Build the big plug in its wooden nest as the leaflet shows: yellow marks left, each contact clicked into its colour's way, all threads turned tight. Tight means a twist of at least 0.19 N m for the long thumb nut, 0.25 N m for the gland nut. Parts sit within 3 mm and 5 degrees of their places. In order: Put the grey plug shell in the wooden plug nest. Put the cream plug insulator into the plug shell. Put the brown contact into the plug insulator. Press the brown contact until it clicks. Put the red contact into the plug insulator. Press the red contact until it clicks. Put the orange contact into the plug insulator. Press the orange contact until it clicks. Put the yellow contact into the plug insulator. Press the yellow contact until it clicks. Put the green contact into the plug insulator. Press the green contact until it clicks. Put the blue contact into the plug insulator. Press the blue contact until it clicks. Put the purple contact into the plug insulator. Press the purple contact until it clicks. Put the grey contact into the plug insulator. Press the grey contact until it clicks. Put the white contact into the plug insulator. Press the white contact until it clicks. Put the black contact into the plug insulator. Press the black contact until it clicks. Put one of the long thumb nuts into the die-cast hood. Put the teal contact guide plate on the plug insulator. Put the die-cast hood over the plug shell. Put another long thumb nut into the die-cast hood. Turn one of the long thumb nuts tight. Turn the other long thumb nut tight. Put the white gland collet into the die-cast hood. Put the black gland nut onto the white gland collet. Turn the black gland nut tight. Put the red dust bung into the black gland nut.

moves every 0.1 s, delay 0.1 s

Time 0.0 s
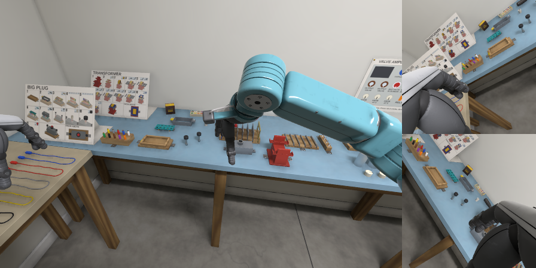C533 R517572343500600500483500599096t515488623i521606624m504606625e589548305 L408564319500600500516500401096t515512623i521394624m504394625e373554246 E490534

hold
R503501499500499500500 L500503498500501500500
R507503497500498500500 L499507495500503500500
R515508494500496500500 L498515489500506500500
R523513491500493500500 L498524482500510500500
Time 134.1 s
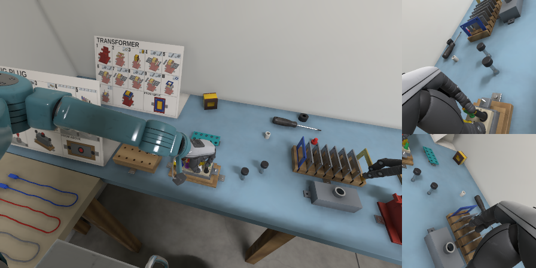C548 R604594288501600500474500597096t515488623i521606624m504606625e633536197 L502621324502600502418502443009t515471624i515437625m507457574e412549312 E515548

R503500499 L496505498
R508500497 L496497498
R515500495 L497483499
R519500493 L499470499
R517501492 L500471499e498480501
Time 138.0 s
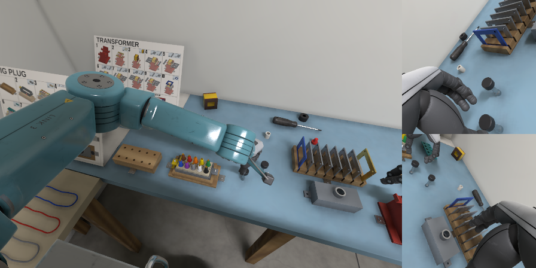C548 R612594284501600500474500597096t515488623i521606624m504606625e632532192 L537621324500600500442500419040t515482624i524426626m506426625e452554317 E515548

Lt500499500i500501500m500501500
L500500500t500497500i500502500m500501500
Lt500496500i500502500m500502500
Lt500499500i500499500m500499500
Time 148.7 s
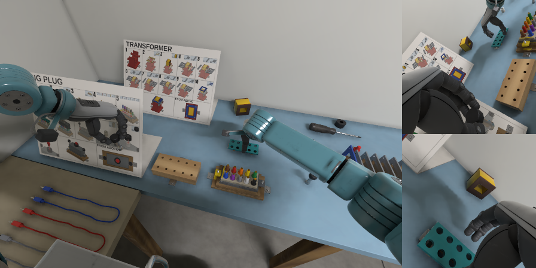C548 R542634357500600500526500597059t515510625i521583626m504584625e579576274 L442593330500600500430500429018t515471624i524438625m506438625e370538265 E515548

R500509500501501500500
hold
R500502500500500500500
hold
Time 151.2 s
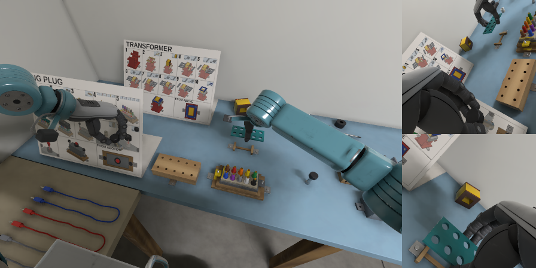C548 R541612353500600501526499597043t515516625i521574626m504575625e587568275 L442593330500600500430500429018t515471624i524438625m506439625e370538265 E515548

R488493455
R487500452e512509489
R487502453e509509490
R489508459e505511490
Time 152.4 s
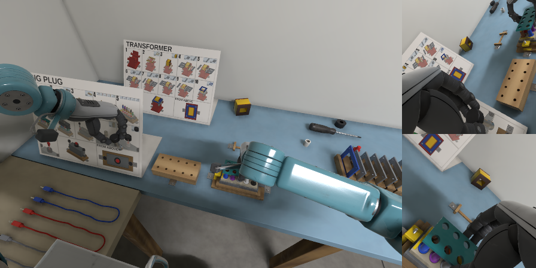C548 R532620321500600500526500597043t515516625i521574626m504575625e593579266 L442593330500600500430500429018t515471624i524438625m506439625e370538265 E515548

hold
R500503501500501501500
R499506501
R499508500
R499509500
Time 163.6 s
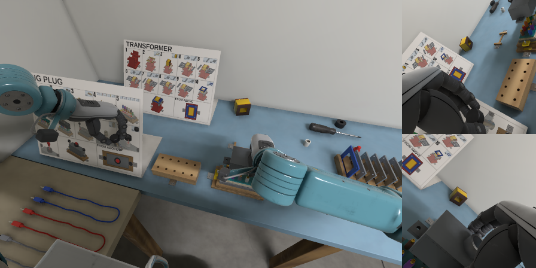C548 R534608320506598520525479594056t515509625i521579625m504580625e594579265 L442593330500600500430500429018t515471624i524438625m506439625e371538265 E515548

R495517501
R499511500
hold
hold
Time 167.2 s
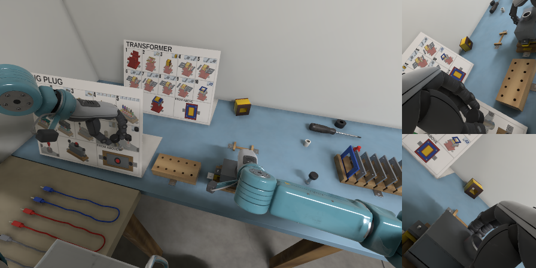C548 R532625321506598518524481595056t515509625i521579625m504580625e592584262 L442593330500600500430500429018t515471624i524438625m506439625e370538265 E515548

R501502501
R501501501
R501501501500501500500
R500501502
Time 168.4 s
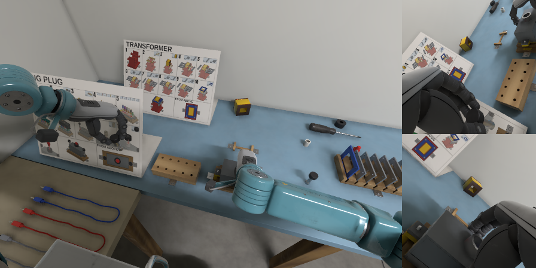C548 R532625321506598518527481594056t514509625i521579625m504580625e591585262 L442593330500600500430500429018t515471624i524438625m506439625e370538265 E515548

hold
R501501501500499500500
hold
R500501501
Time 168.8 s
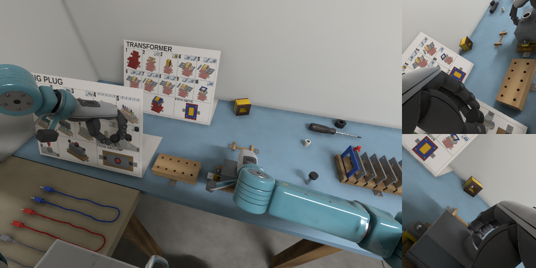C548 R532625321506598518526481595056t515509625i521579625m504580625e592584262 L442593330500600500430500429018t515471624i524438625m506439625e371538266 E515548

hold
R500501500
Rt503521498
hold
R500499500
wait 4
R500501500t501512499i500492499m500497500
Rt500501500i500499500m500499500
R500501500t500499500i500501500m500501500
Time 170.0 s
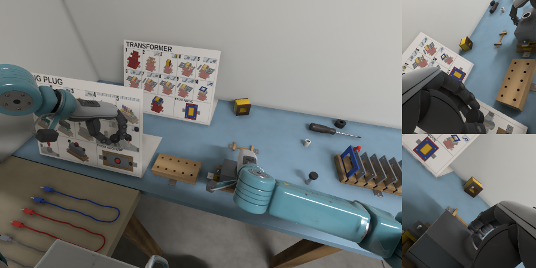C548 R532625321506598518526481595059t515507625i521580626m504581625e592584262 L442593330500600500430500429018t515471624i524438625m506439625e370538265 E515548

Rt500499500i500502500m500502500
Rt500498500i500502500m500503500
Rt500498500i500503500m500503500
Rt500492500i500510500m500509500
Rt500493500i500510500m500509500
Rt500497500
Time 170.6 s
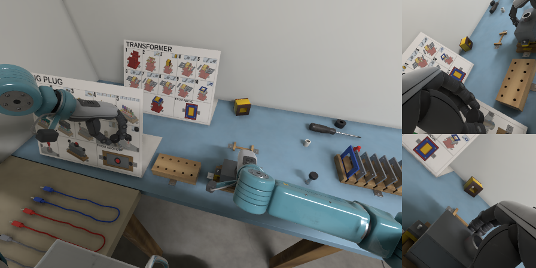C548 R532626321506598518526481595074t515501625i521590626m504589625e591585261 L442593330500600500430500429018t515471624i524438625m506439625e370538265 E515548

hold
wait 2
R500498500 Lt503489497
R500495500
R500488501
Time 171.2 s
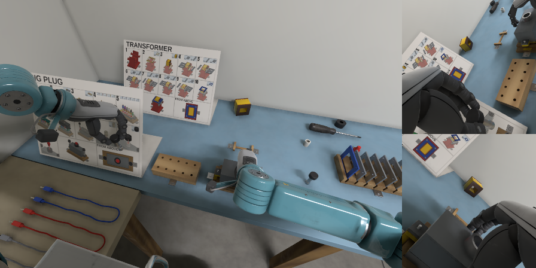C548 R532625321506598518526481595076t515501625i521592626m504592625e592584262 L442593330500600500430500429018t516471624i524438625m506439625e370538265 E515548

R500480500
R500474500
R500472500
R500475500e501489509
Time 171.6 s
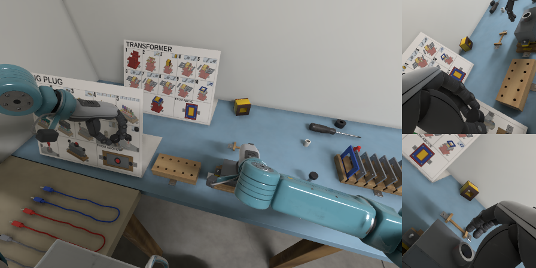C548 R532616321506598518526481595076t515501625i521592626m504592625e592581264 L442593330500600500430500429018t516471624i524438625m506439625e370538265 E515548

R500483500 Lt500489497
R500490500
R500496500
hold
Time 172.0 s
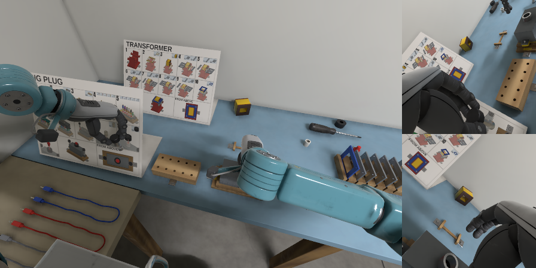C548 R532609321506598518526481595076t515501625i521592626m504592625e592579266 L442593330500600500430500429018t516471624i524438625m506439625e370538265 E515548

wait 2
Rt500499500i500502500m500501500
Rt500495500i501506500m501504500
Rt500491499i502511499m502509500
Rt500489499i503511499m502512500
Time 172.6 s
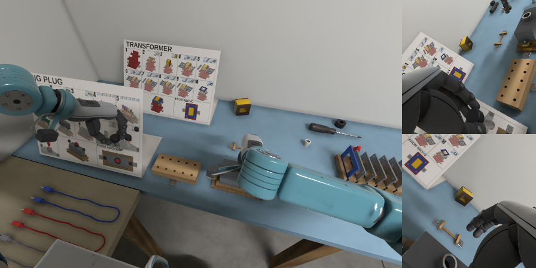C548 R532609321506598518526481595086t515496625i522598626m505596625e592579266 L442593330500600500430500429018t516471624i524438625m506439625e370538265 E515548

Rt500491499m502510500
Rt500495499i501503499m501506500
hold
hold
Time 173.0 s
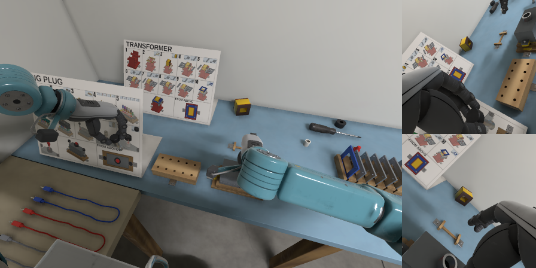C548 R532609321506598518526481595096t515488623i524603625m506606625e592579266 L442593330500600500430500429018t516471624i524438625m506439625e370538265 E515548

R506500500500498500500t500504501i500499500m500498500
R514500500499495500500t500509501i500494500m500492500
R526500500498492500500t500511501i500491500m500488500
R537500500497489500500t500513500m500488500
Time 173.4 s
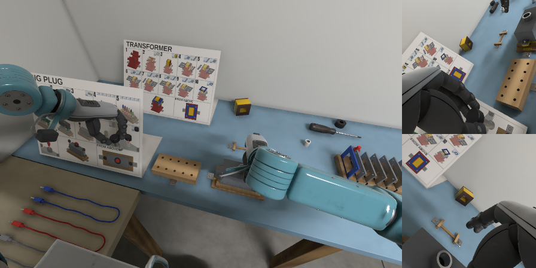C548 R538609321505598517520482596086t515496624i523595626m506599625e599577262 L442593330500600500429500429018t516471624i524438625m506439625e371538265 E515548

R546499500496485500500t500512500i500492499m500488500e548478470
R552499500495483500500t500512500i500491499m500488500e549472465
R554500500495483500500t500514500i500490500m500488500e544471462
R554500500495483500500t500513500i500489500m500488500e536471462
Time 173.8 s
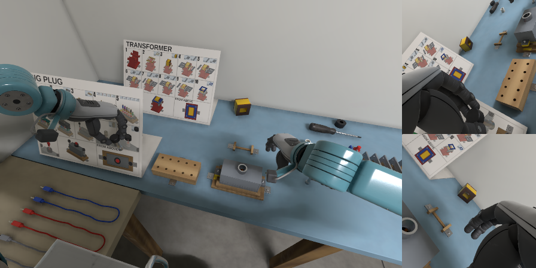C548 R559609321502599511496489599059t515510624i523584625m506584625e619567248 L442593330500600500430500429018t516471624i524438625m506439625e370538265 E515548

R553499499495483500500t500501500i500499500m500499500
R552500500495483500500t500504499i500497499m500498499
R550505500495482500500t500499500i500498500m500497500
R545511500495483500500t500503500i500495500m500495500
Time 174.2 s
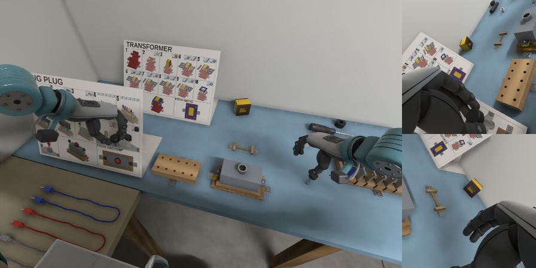C548 R581610321500600504471496596047t515517624i523579625m506579625e629556235 L442593330500600500430500429018t516471624i524438625m506439625e370538265 E515548

R532520500497487500500t500504500i500496500m500495500
R518527500498492500500t500501500i500499500m500499500
R508525500499496499500t500507499i500497500m500496499
R502517500499498499500t500501500i501498500m500498500 Lt499489497
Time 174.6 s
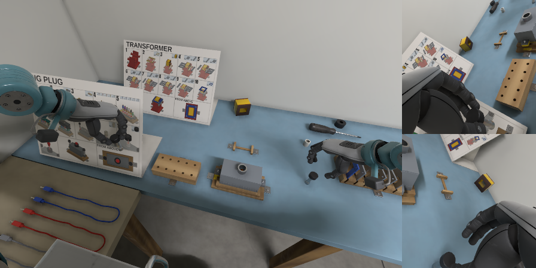C548 R591620321500600501459499591041t515519624i523576625m506575625e629557234 L442593330500600500430500429018t516471624i524438625m506439625e370538265 E515548

R500509499t500504500i500498500m500498500
Rt501510498i500494499m500494499
Rt500499500i500499500m500501500
R499500500m500501500
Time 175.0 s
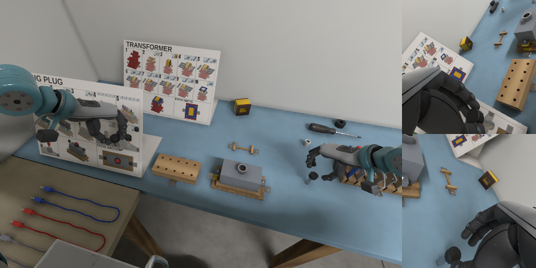C548 R591622321500600500458500591029t516527623i524571625m506570624e629558234 L442593330500600500430500429018t514471624i524438625m506439625e370538265 E515548

hold
R499503500
R499506500 Lt502489497
R499512500
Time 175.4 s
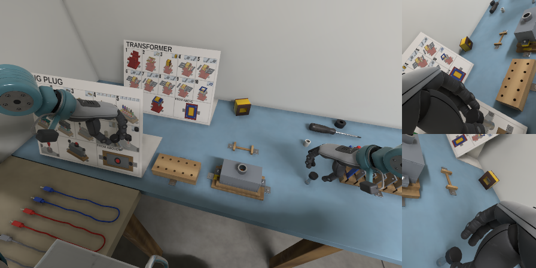C548 R591623321500600500458500591037t515521624i524573625m506573625e628559234 L442593330500600500430500429018t514471624i524438625m506439625e370538265 E515548

R499515500
R500513500
R500509500
R500505500
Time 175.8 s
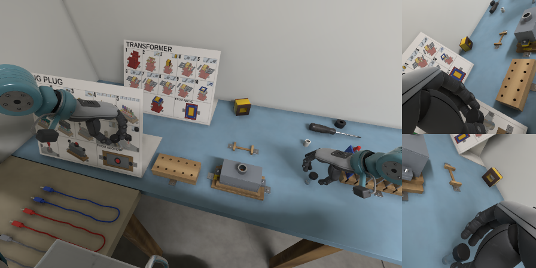C548 R591628321500600500458500591037t515521624i524573625m506573625e627561235 L442593330500600500430500429018t515471624i524438625m506439625e370538265 E515548

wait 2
Rt500502500i500498500m500498500
Rt500504500i500496500m500496500
Ri500496500
Rt500504500i500496500m500496500
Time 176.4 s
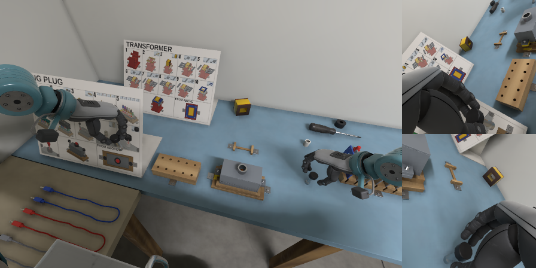C548 R591629321500600500458500591032t515523624i524570625m506570625e627561235 L442593330500600500430500429018t515471624i524438625m506439625e370538265 E515548

Ri500496500m500496500
Rt500503500i500496500m500496500
Rt500503500i500496500m500496500
Ri500495500m500496500
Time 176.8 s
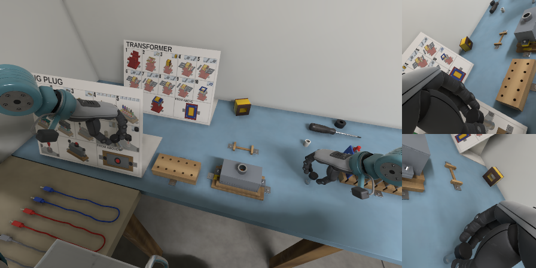C548 R591629321500600500458500591024t515526624i524566625m506566625e627561235 L442593330500600500430500429018t515471624i524438625m506439625e370538265 E515548

Rt500503500i500495500m500496500
Rt500503500i500495500m500496500
Rt499500500i500499500m500501500
Rt500505499i499499499m500499499
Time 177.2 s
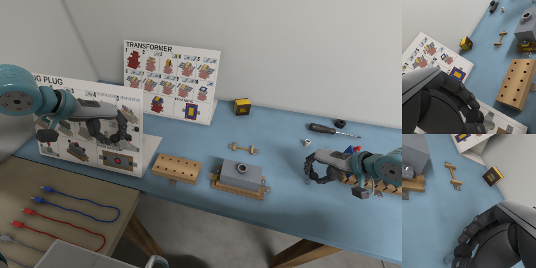C548 R591629321500600500458500591020t515527624i524561626m506562625e627561235 L442593330500600500430500429018t515471624i524438625m506439625e371538265 E515548

Rt501510497i499497498m500497498
Rm500496498
R500499500t501506499i500497499m500497499 L500499500
R500495500t500506499i500496499m500496499 L501494500
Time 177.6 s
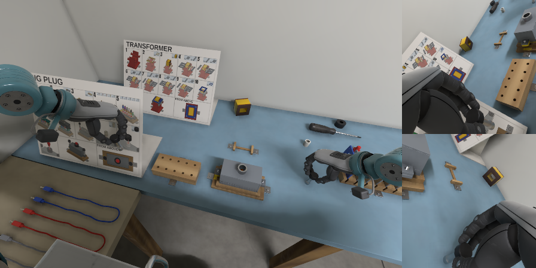C548 R591629321500600500458500591018t516529624i524562625m506563625e627561235 L442593330500600500430500429018t515471624i524438625m506439625e370538265 E515548

R500488500 L505490500500501500500
R500476500500499500500 L518490499500504500500
R500466500500498500500 L533492498500508500500
R500457500500496500500e506480498 L544496497500511500500
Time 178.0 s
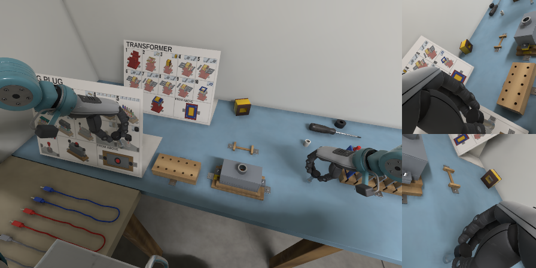C548 R591621321500600500457500590019t515528624i524561625m507563625e629558234 L447589329500600500427500432018t515471624i524438625m506439625e373537271 E515548

R497453500500495500500t501508498 L550499497500513500500
R486455499500492500500 L553500497500513500500
R472464497500489500500t501509498i499496499m500495498 L554500497500513500500
R460479496500487500500 L553500497500513500500e535495543
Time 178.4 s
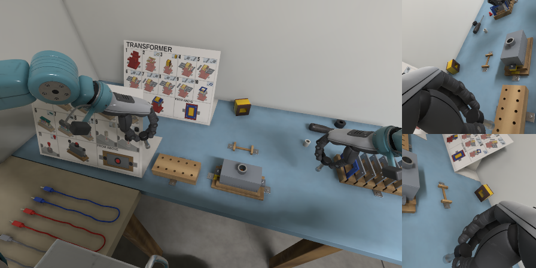C548 R587603320500600500448500586018t515529624i524562625m507563625e630551236 L469589328500600500415500447018t515471624i524438625m506439625e383536290 E515548

R452492495500486500500i499495499 L553500497500513500500e538494540
R449498494500486501500t501509498 L553499498500513499500t503489497e539496536
R450500494500486501500 L553500497500513499500e543498533
R454505495499486500500t501510498 L552501497500513500500e544499529
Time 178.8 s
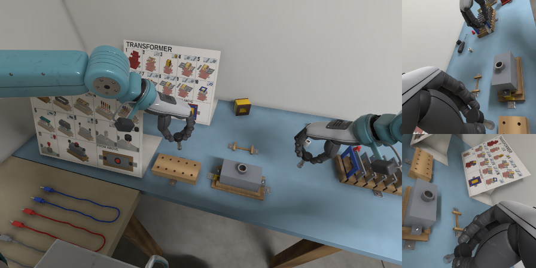C548 R564599317500600500430500572018t515529624i524561625m507562625e626553244 L495588327499600499406499467018t516471624i524438625m506439625e401533306 E515548

R459509496500487500500 L550503497500513500500e546501525
R470516497500490500500 L540510497500512499500e538505518
R481522497500493501500 L529517498501509499500
R490524499500496501500 L517522499501506499500
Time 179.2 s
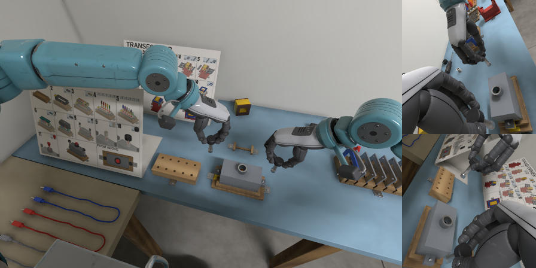C548 R551604316500600500421500561018t515529624i524561625m507562625e621557252 L511591326499600499402499482018t516471624i524438625m506439625e417535315 E515548

R496525500500497500500 L509526500500504500500
R499521500 L503528500500503500500
R500515500500499500500 L501529500t500489497
R500507500 L499529500500502500500
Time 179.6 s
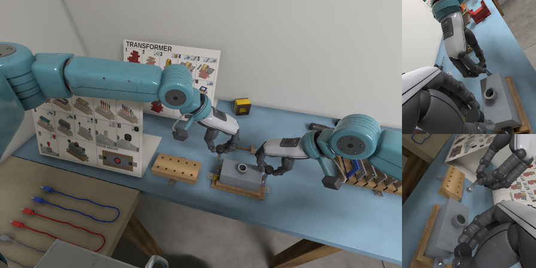C548 R549613316500600500418500558018t515529624i524561625m507562625e619561252 L515603325499600500401499488018t516471624i524438625m506439625e421542316 E515548

L499527500500503500500
L500522500
L500516500500501500500
L500508500
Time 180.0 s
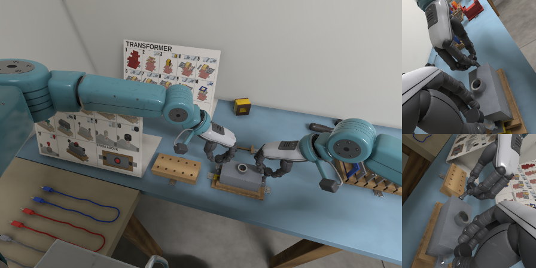C548 R549614316500600500418500557018t515529624i524561625m507562625e619561252 L515613325499600500400499491018t515471624i524438625m506439625e422547316 E515548

hold
hold
R500503500500500499500t502512497i499494499m499494498e500497501 L501502501t501487496i499508497m500506497
R500505500500500498500t502515495i498493498m499492497 L502504501500500499500t501483495i498509496m500507496
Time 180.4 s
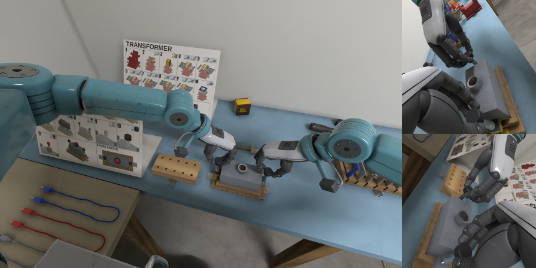C548 R549615316500600500418500557018t515529624i524561625m507562625e619561252 L515615326499600500400499491018t515471624i524438625m506439625e422548316 E515548

R500506500t502516495 L502505501i498510497
R500505499500502499500t502517495i498491497m500491497 L500505500500501500500t502481495m500508497
R501504499500508500500 L500504500500508500500
R500502500500515500500 L499503500500515501500
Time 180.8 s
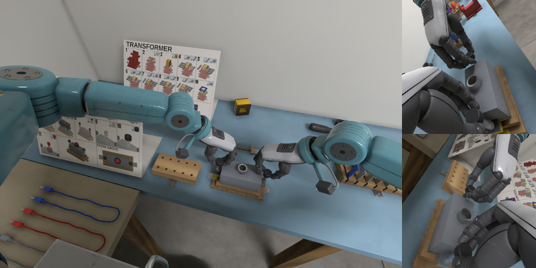C548 R549617316502600500420502559017t516529624i523561625m506562625e619562252 L515617326500600500400500493017t515471624i523438625m506439625e423549316 E515548

R500501500499518500500t502517495 L499503500500518501500e507501502
R501501500499519500500t502518494i499490497m499490496 L499502500500519500500
R501501500500519500500 L500501500500519500500
R501501500500518500500 L500501500500518500500
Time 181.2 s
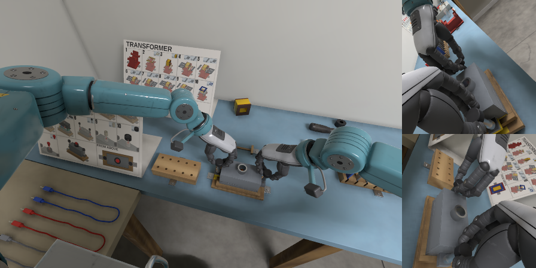C548 R549617316502600499438502578017t516530624i524561625m507562625e619564250 L515617326500600500402500520017t516470624i523438626m507439625e426550316 E515548

R500501500500511500500 L500500500500511500500
hold
L500501500500501500500
Lt500483494i499511496
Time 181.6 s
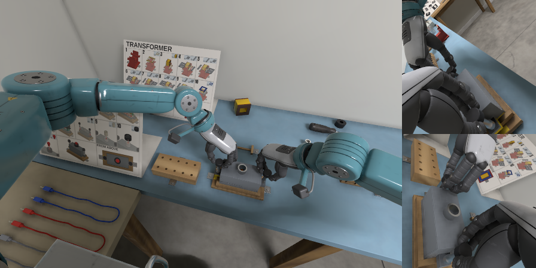C548 R549617316501600499449501586017t516529624i524561625m506562625e618565250 L515617326500600500405500533017t516470624i523438626m507439625e427552316 E515548

hold
L500500500
R501500500
R501499500 L500499500
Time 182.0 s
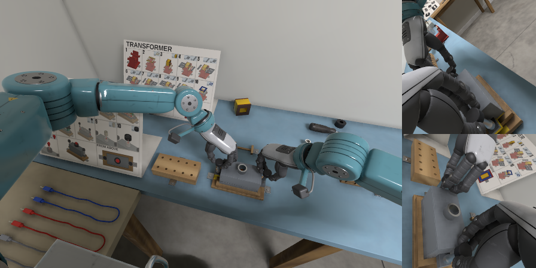C548 R549617316501600499448501586017t516529624i524561625m506562625e618565250 L515617326500600500406500533017t515471624i524439625m507439625e428552316 E515548

L500498500
R500498500
L500498500
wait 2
R501500499501503501500 L499500500500503499500
R502502498501508502500 L498501501500508499500
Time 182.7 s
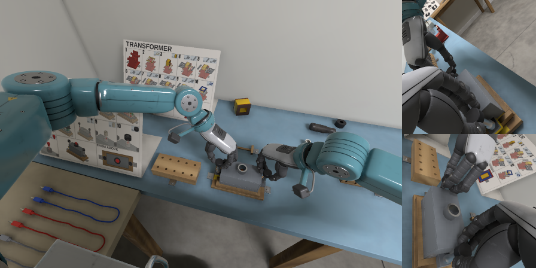C548 R549617316501600499449501586017t516529624i525561626m506562625e618565250 L515617326500600500406500533017t515471624i524438625m507439625e427552316 E515548

R502502498501518501500 L498501501500522500500
R501502498500527500500 L499502501500536500500e529506503
R501502499499531500500 L499501501500543500500
R501502499499532499500 L499501501500544500500
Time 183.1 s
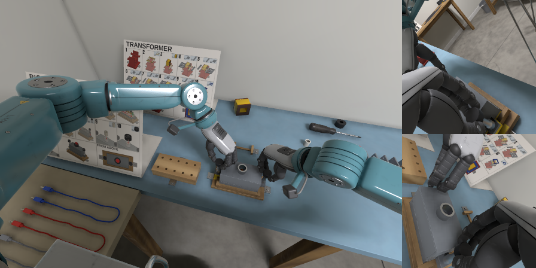C548 R550617316500600501476499597017t516530624i525561626m506562625e615571250 L515617326501600500425501566017t515470624i525438625m507438625e438555317 E515548

R501502499500532499500e482514513 L499501501500544501500
R500502499500532500500 L499501501501544501500
R500502499499532500500 L499501501501544501500e548495494
R500502499499530500500 L499501501500541501500t502484496m499510496
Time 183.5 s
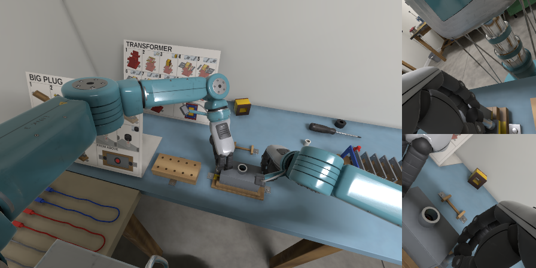C548 R550617316499600501522499598017t516530624i525561626m506562625e607576256 L515617326501600500480501598016t515470624i525438625m507438625e458554316 E515548

R500502498500519499500 L499501501500525500500
R500502498500508499500 L499501501501509500500
hold
hold
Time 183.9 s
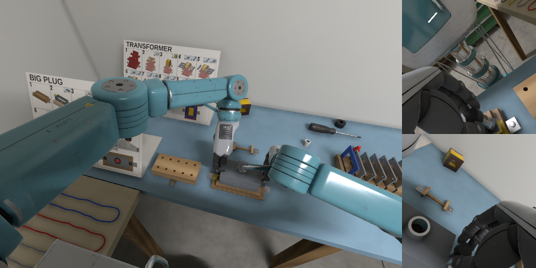C548 R550617316500600501545499590017t517530624i525561626m506562625e603579258 L515617326501600499511501599016t515470624i525438625m506438625e464554314 E515548

R500501499499498500500t500513496i498492497m500493497 L500499501500499501500t502488497i498509498m500507497
R500499499499494500500t500504499i499497499m500497499 L500498501500495501500t501496499i499503499m500503499
R500499499499478500500t500499500i500501500m500501500 L500498500500478500500t500501500i500499500m500499500
R500500499499460499500t500499500i500501500m500501500e531480483 L499499500501461500500t500501500m500499500e457500510
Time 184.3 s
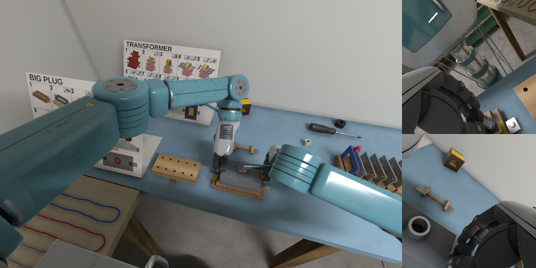C548 R550617316500600500538500592018t517529624i525562626m507562625e606577256 L515617326500600499505501600018t515470624i525437626m506437626e461554315 E515548

R500500499500451499500t499499500i500502500m500502500 L499499500500453500500t500502500i500499500m500499500
R500500499500449500500t499498500i500502500m500503500 L500499500500451499500t500502500i500498500m500499500
R500500499499448501500t499496500i500503500m500504500 L501500500500451499500t500504500i500496500m500498499e448500501
R500500499499449501500t500497500m500504500 L500500500500451499500t500503500i500496499m500497499
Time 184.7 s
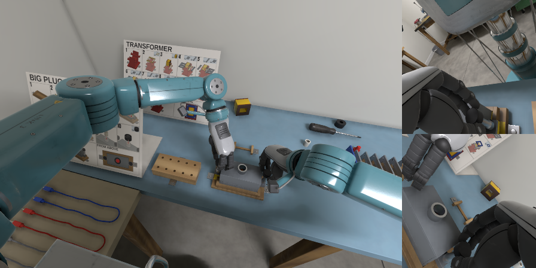C548 R550617315501600500470501595023t517527624i525566626m507565626e618567250 L515617326500600501442499582023t515472624i525435626m506434626e440554317 E515548

R500499500500452501500t500499500e509473505 L500499500499453499500
R500499501501455501500t500501500 L500499499499456499500i500499500
R501499502501458501500 L500499499500460499500
R500499502500461501500t499500500i499502500 L501499499500464499500i499500500
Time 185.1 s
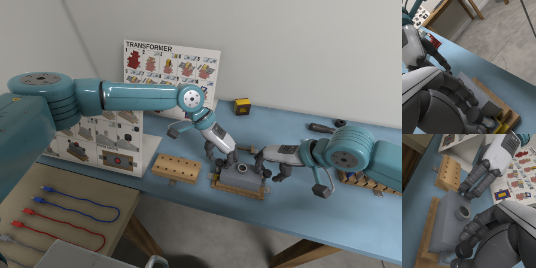C548 R550617315501600500416501554027t517526624i525567626m507569626e619559253 L515617326499600501404499528028t515475624i525432625m506432625e425550316 E515548

R500499501500463501500i499502499 L500499498499465499500i499500500
R499500500500464500500i499501499 L500500498499465499500
R499500500500463500500 L500500499500465499500
R499499500500461500500 L501500500500463500500
